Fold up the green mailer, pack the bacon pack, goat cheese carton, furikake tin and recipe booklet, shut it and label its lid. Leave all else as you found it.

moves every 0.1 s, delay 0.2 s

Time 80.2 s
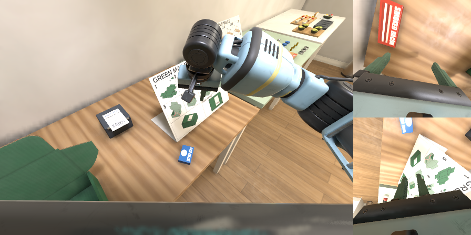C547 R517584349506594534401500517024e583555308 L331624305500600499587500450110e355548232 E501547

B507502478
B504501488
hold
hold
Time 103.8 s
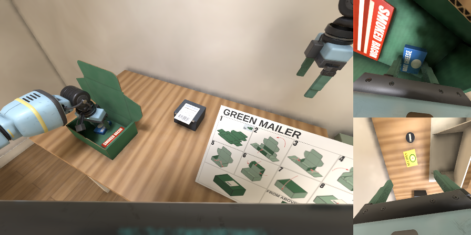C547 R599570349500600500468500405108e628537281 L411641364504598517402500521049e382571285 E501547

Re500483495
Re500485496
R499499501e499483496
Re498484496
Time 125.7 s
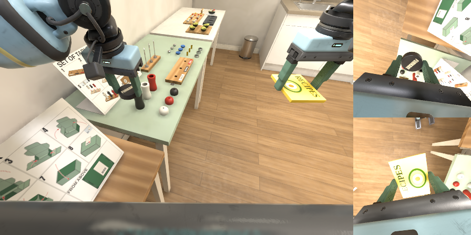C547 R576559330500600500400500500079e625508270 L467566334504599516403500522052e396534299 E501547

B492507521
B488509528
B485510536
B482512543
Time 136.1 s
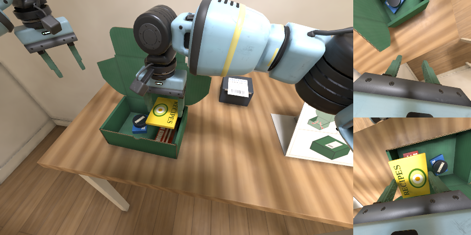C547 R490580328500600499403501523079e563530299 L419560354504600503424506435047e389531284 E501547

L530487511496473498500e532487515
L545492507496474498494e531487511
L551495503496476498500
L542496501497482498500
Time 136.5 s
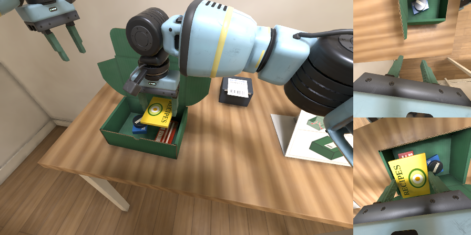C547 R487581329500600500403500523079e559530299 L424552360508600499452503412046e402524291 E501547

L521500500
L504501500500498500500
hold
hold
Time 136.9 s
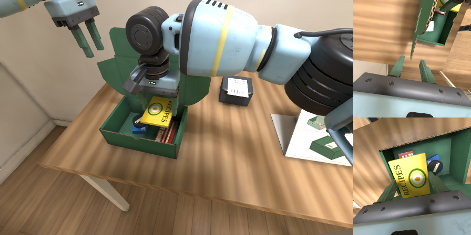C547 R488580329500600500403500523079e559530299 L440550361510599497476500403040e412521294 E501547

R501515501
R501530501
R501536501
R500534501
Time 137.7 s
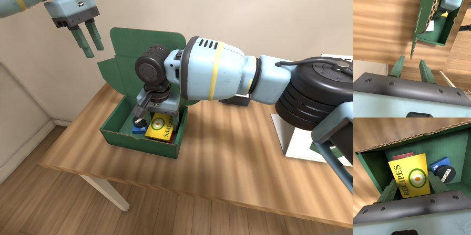C547 R488600330500600500403500523079e559540300 L440551361510599497476500403040e411521294 E501547

R500508500
hold
hold
hold
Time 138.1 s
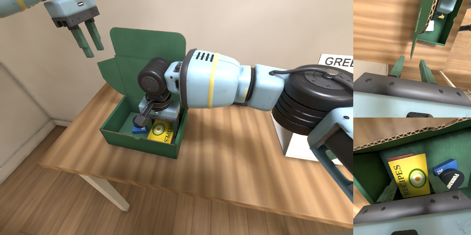C547 R488606330500600500403500523079e559544300 L440550361510599497476500403040e411521294 E501547

R500501500500500500513
hold
hold
hold
R500489500 L501500501
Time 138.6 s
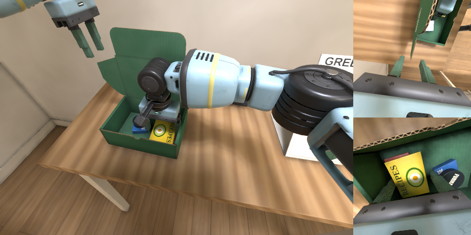C547 R488606330500600500403500523092e559544300 L440550361510599497476500403040e411521294 E501547

R500468500 L504500502
R500451500
R500448499500499500500e498470498 L502499500
R500451492500494500494 L500500500
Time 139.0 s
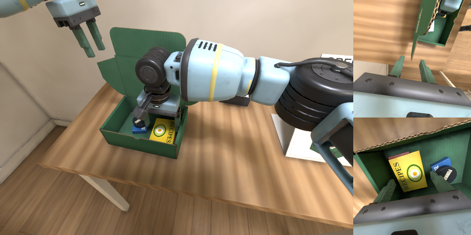C547 R488596330500600500403500523092e559541300 L441550362510599497476500403040e412521294 E501547

R501456482501486500500
R504464475501479501491
R506471474501475501500
R512474477501474501494
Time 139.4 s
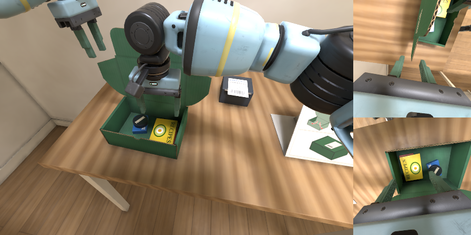C547 R488576324500600501400499509080e561529299 L441551362510599497476500403040e413521294 E501547

R519473485501474501500e523487496
R526470494502474500493
R533469502501474500500
R537469508501475501494
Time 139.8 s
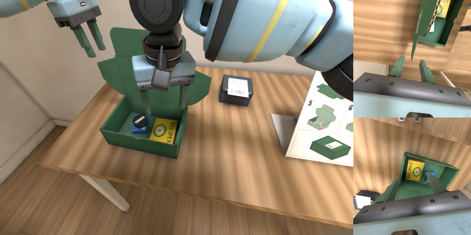C547 R493566317497600503403498474073e570523298 L441551362510599497476500403040e413521294 E501547

R539470512501475501500e531487490
R537473516501475500493e527483488
R533478519501474500500e520490491
R526488524501473500494e513501496
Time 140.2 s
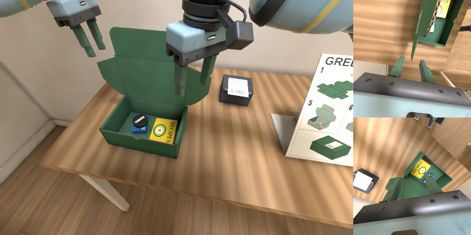C547 R511550320494600504423498436054e583519294 L441550362510599497476500403040e413521294 E501547

R519498529502473501500
R512508533502473501493
R507515536502473500500
R503513529501479500500
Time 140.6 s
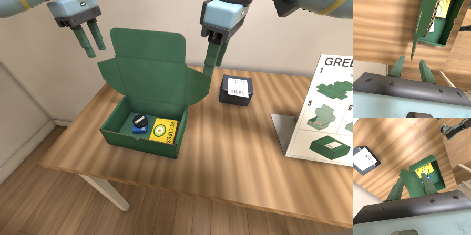C547 R521547332491600503454499411041e589518293 L441551362510599497476500403040e413521294 E501547

R501507514501490500500
hold
hold
hold
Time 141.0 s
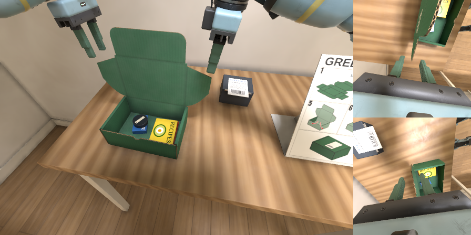C547 R523551341490599502477500403040e586522295 L441551362510599497476500403040e413521294 E501547

R497512501500500500492 L499512500500500500492
R495523501500500500484 L498523499500500500484
R495528500 L497528499
R496525499e504509501 L497525498
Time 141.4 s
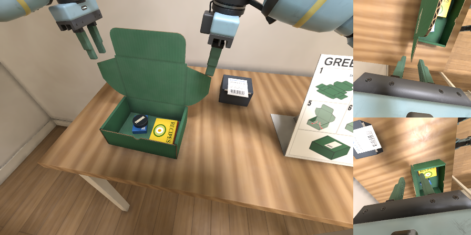C547 R522554341490599502477500403032e586523295 L441554362510599497476500403026e412522294 E501547

R498516500 L499515498
L500505499
R500500500
R500500500500500500476 L500500500500500500476
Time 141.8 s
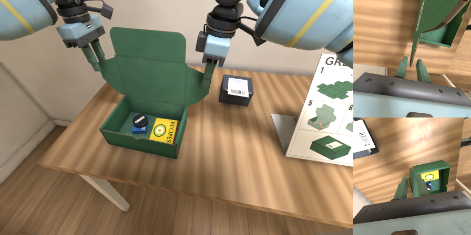C547 R520563341490599503477500403024e587527296 L440562361510599497476500403024e407528293 E501547

hold
hold
hold
R500500499500502500500 L500500500500498500500
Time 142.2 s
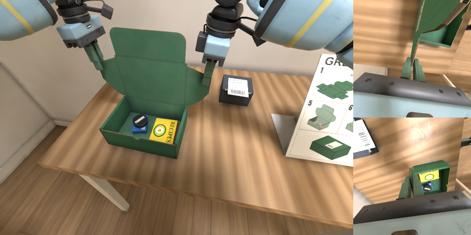C547 R520563341490599503477500403009e587527296 L440562361510599497476500403007e407528293 E501547

R498500496500508500500 L500500496500492500500
R497500493500514500500 L499500492499486500500
R496500491500517500500 L499500490499482500500
R496500491500519500500 L500500490499481500500
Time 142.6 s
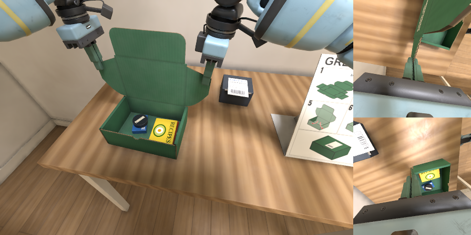C547 R520563340490599503469500405002e587527295 L440562360510599499485501401002e405528293 E501547

R495500491500519500500 L501500490499482500500
R494500492500518500500 L501500490499482500500
R494500493500518500500 L502500491499481500500
R493500493500519500500 L502500491499481500500
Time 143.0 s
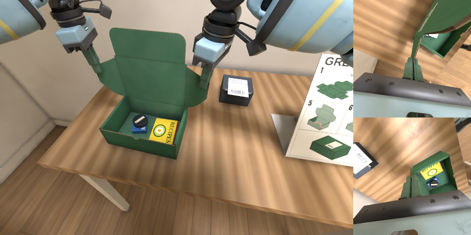C547 R518563336491599506444500417002e588527295 L440562356511599502512501401002e399528290 E501547

R492500494500519500500e495493500 L503500491499482500500
R492500494500518500500 L503500491499482500500
R492500495501518500500 L504500491499481500500
R492500495501518500500 L505500492500481500500
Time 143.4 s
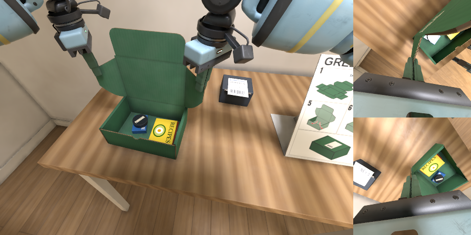C547 R516563333493599508423500436002e587526295 L441563352510599505539500408002e395529288 E501547

R491500496501518500500 L506500492499482500500
R491500496500518500500 L506500493499482500500
R490500497500518500500 L506500493499481500500
R490500498500518500500 L507500493499481500500
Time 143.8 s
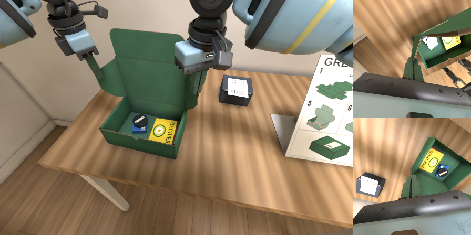C547 R512563331496599509408500460002e585524296 L443563349508599507563500422002e393529286 E501547

R490500498501518500500e490493500 L507500494499482500500e501493500
R490500499501518500500 L507500494499482500500e502494500
R490500500501518500500 L508500494499482500500
R491500500500518500500 L508500495499482500500
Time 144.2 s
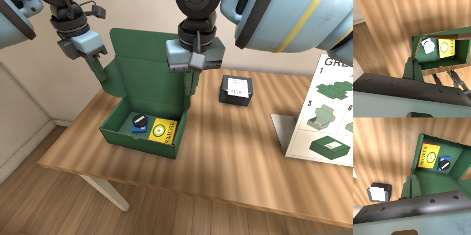C547 R508563330498599510401500487002e580522296 L446563346506599509582500443002e392527286 E501547

R491500501500518500500 L509500496499482500500
R490500501501518500500 L509500496499481500500
R490500502501518500500 L509500497500481500500
R491501501502517499500e488492499 L508501497501483500500
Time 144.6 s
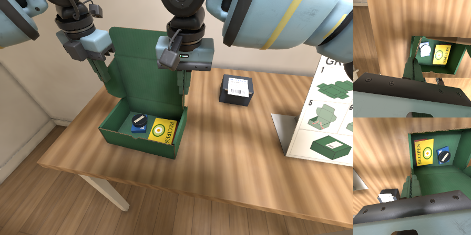C547 R504562330501600510401500514002e575521296 L450562344504599510595500468002e394525286 E501547

R493505495508510498500e495491498 L503505493507490498500
R495510488515502496500 L498510487513498496500
R496512485517499495500 L496512484516501496500
R497513486517499496500 L496513485516500496500
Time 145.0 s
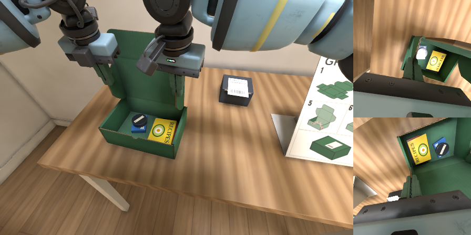C547 R501564328505598517406499533002e571518296 L452564341503598519599499487002e393525285 E501547

R497514487517500496500 L497514487516500496500
R497515488517500496500 L497515488516500496500
R497516488517500496500 L497515489516500496500
R497516489517500496500 L497516489516500497500
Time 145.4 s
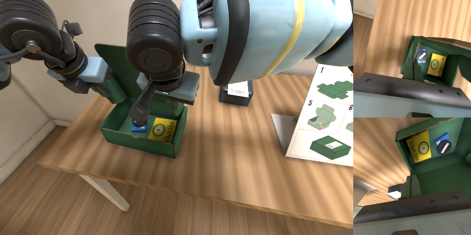C547 R499570323512590543405497532002e571516295 L450569335510589544599496486002e379531276 E501547

R497517490517500496500e480497499 L497516491516500497500e485513480
R497518491517500496500e475497499 L497517492516500496500
R497518492517500496500e473503500 L498518493515500496500
R498517493516499496500e473506500 L499517494514500497500
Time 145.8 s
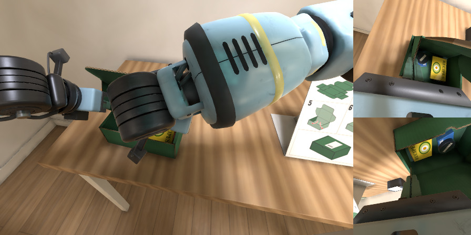C547 R498577318517574565405494531002e564515295 L449577331515573567599494484002e371538267 E501547

R499511496510499498500 L500510497508500499500
L500503499502500500500
hold
hold
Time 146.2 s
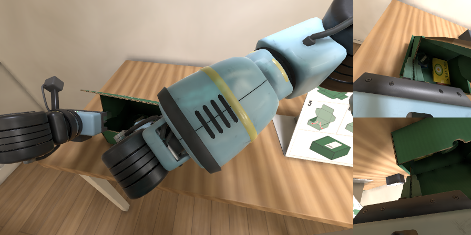C547 R498582316520560577405493530002e554516295 L449582329518559579598493483002e367545261 E501547

R500501498500498498518
R501499495497496496523
R503487485490495499500
R509475477483495503500
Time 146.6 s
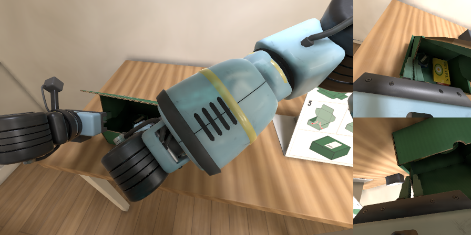C547 R498583315520560577404495528014e554516295 L449582328518560578598492483002e366545260 E501547

R524477481483493505500
R538485491486491506512
R538491505486488508500
R530492518484485511515e580516482
